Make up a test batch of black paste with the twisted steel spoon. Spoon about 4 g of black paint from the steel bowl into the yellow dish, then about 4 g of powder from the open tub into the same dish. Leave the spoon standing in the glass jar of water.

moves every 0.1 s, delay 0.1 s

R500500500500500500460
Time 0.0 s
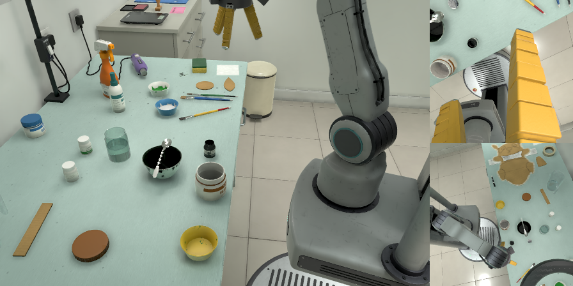C536 R513584480500600500534500594101e554528428

R498499498501498501460
R495498494502494502460
R490496488504488503500
R485493481506482505460
R480490474509476506460
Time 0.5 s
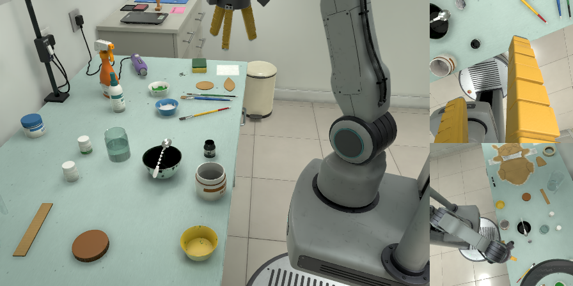C536 R510583476496600504521497598088e556526425

R477489469511471507460
R475488466512469508460
R473488466512468508466
R472488465513469507500
R472488465513469507500
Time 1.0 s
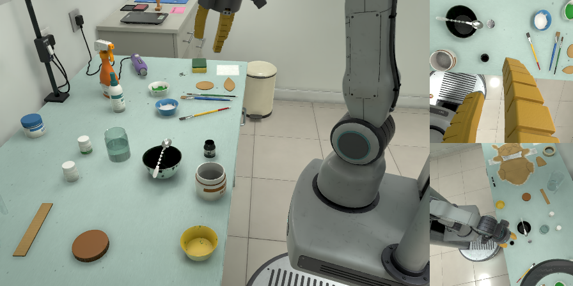C536 R497576459476595518469475592046e564521410

R473488464513469508500
R472488464514470508500
R472488464514471508500
R472488464515471509500
R473488464515472509500
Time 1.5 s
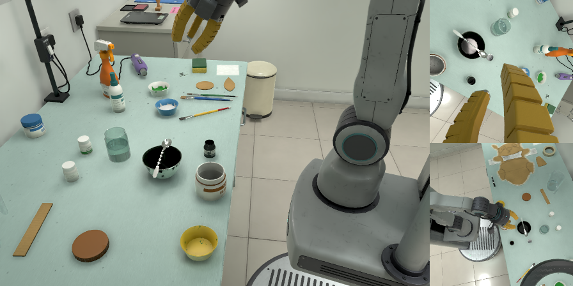C536 R483570441452585522432448552035e573519401

R473487463515473509500
R474488466515475509500
R477490470513479508500
R483493476510484507500
R488495484507490505500
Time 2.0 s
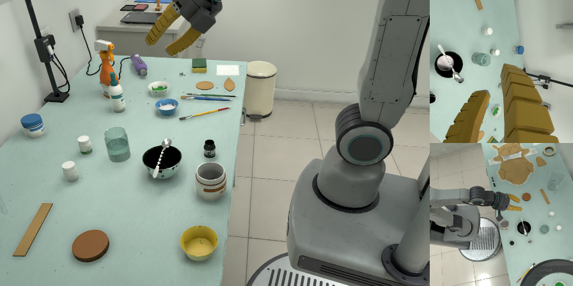C536 R471564424431570516429430502035e577519399

R493497491503494503500
R497499496501498501500
hold
hold
hold
hold
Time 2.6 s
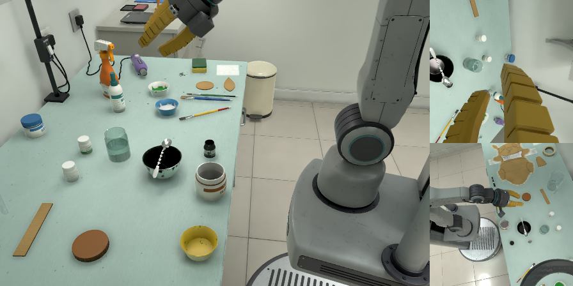C536 R468563420427567515432427493035e578519399

hold
R499500502
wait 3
R500502501
R499505501e500504500
R499509501e500510500
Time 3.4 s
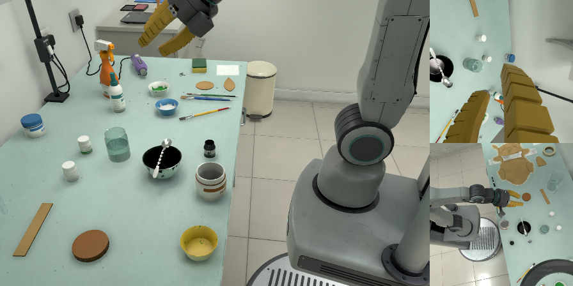C536 R468563420427567515432427493035e578519399

R500513501e500514500
R500517501e500517500
R500521501e500519500
R500525501e500520500
R500525501e500520500
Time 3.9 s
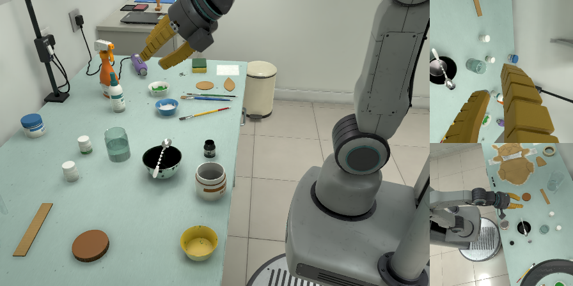C536 R468571420427567515432427493035e578527399

R499522501e500520500
R499519501e500520500
R500519501e500520500
R500519501e500520500
R500520501e500520500
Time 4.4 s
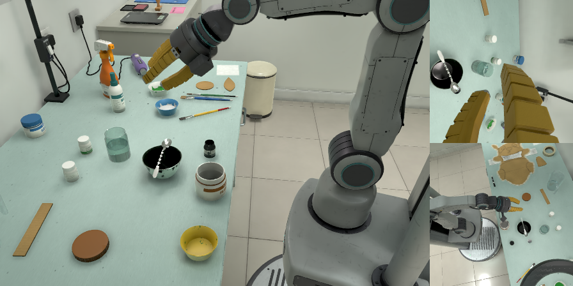C536 R468583420427567515432427493035e577538399

R500520501e500520500
R500521501e500520500
R500520501e500520500
R500519501e500520500
R499518501e500520500
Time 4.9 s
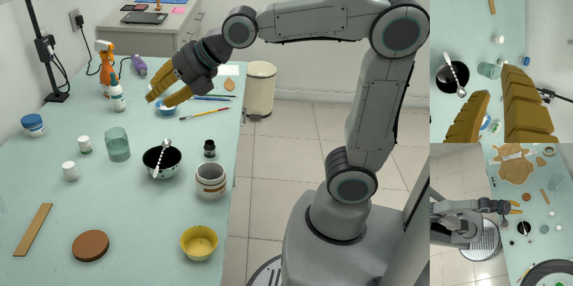C536 R468594420427567515432427493035e578549399

R499520501e500520500
R500521501e500520500
R500520501e500520500
R500520501e500520500
R500520501e500520500
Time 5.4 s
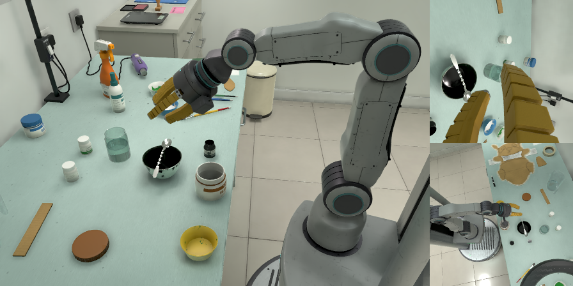C536 R468605420427567515432427493035e577560399

R500520501e500520500
R500520501e500520500
R499520501e500520500
R499520501e500520500
R500519501e500520500
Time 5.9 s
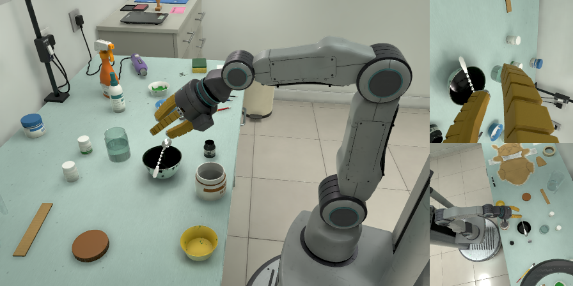C536 R468616421427567515432427493035e577571399

R500520501e500520500
R500520501e500520500
R500520501e500520500
R500518501e500520500
R500515501e500520500
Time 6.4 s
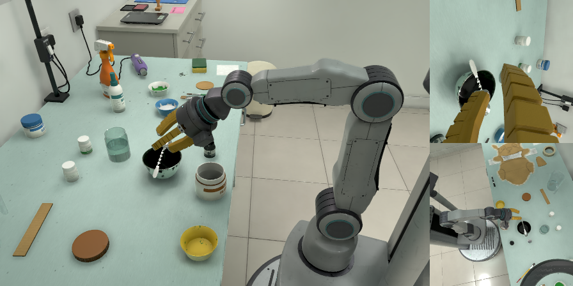C536 R468627421427567515432427493035e577582399

R500512500e500517500
R500507500e500510500
R499503501
hold
hold
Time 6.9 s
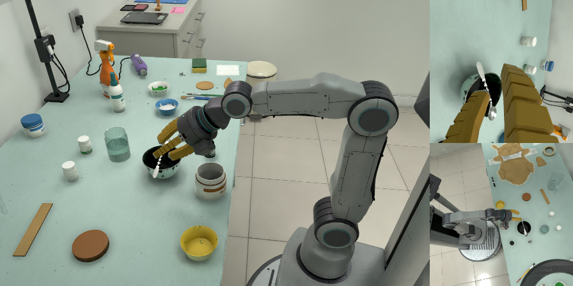C536 R468632420427567515432427493035e578589399

hold
R500502501
R498508501
R496516501500500501500
R493527501500500502500
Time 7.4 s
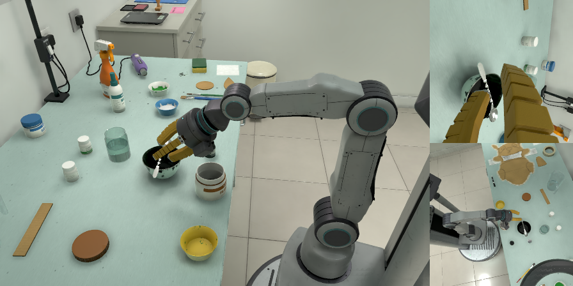C536 R467634421427567515432427493035e577588399

R492532502500500502500
R493529502500500502500
R495521501
R497511501
R499504501
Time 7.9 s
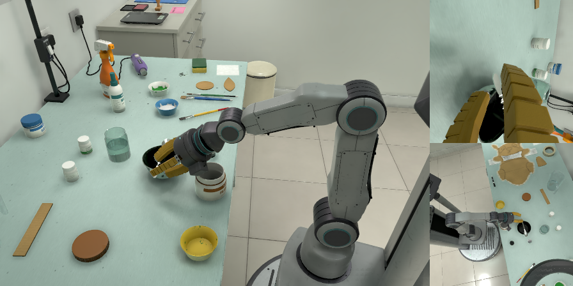C536 R464648421425565515434425493035e572589400

hold
hold
R494504501500500503500
R488508502501500505500
R489510502501500504500
R492507502501500504500
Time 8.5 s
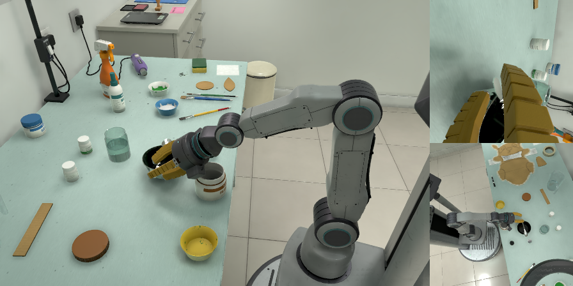C536 R462650421423562515437423493035e570589400

R496503501
hold
hold
R500500501500500500465
hold
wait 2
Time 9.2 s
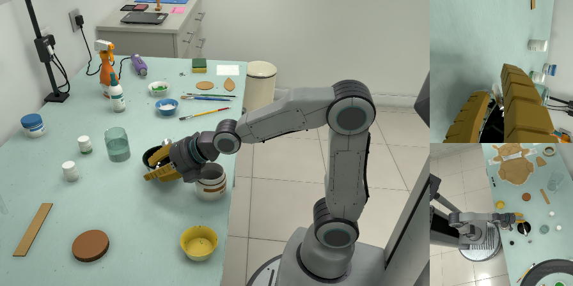C536 R460651422420559516440421492035e568589401

hold
hold
hold
hold
hold
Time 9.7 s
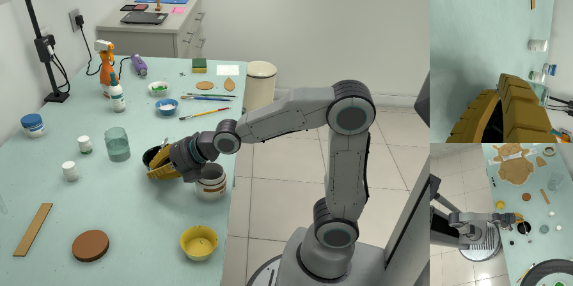C536 R460651422420559516440421492007e568589401

hold
hold
hold
R500497500
R499492500
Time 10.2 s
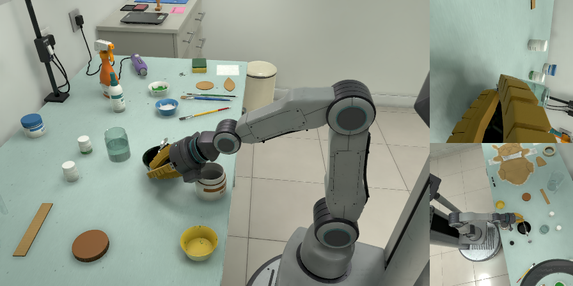C536 R460651422421559516440421492005e568589401

R499486498498501503500
R499482494496502508500
R498479488492503515500
R497479484488504520500
R496479482485503523500
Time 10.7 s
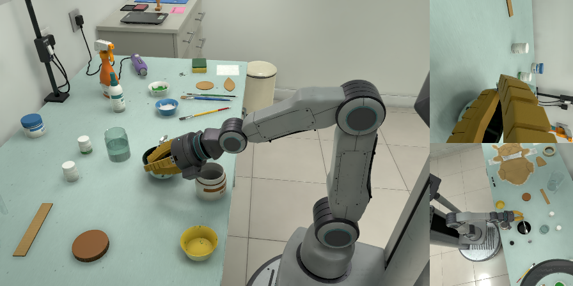C536 R459642418413547514453412502005e572589400

R497481481485502523500
R498486485488501518500
R498490490492500512500
hold
R499499499499500501500
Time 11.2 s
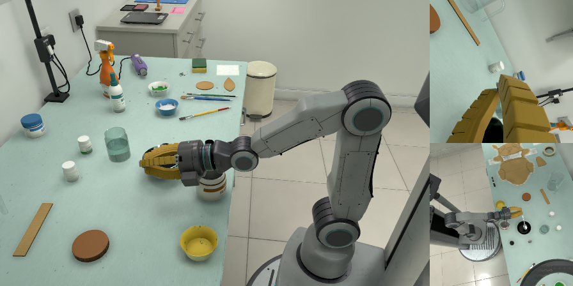C536 R457634410402519510483404522005e574588399

hold
R500500501500500500500
R500500501498500500500
R498495501490502500500
R496490501481504500500
R495486501476505500500
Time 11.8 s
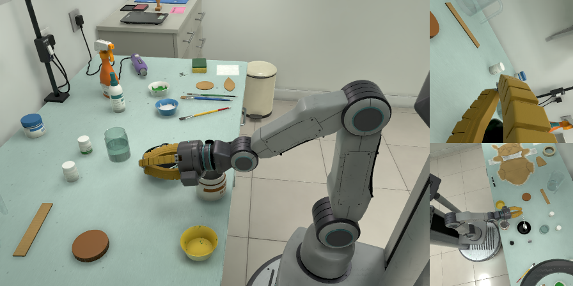C536 R457634410402520509484406529005e574588399

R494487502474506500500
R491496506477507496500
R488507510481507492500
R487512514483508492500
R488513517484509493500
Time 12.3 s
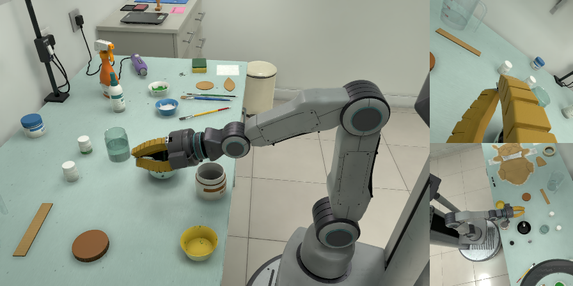C536 R453630412405529510485428567005e572589399

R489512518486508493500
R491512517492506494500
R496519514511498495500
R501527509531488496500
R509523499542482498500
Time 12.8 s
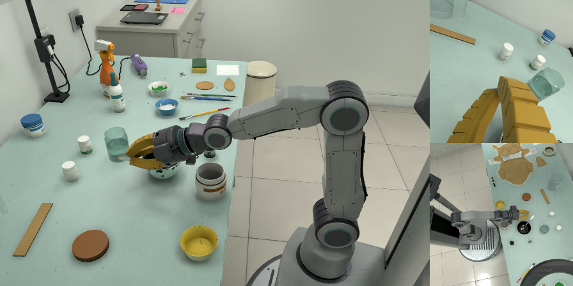C536 R448638420410542515484438577001e564590401

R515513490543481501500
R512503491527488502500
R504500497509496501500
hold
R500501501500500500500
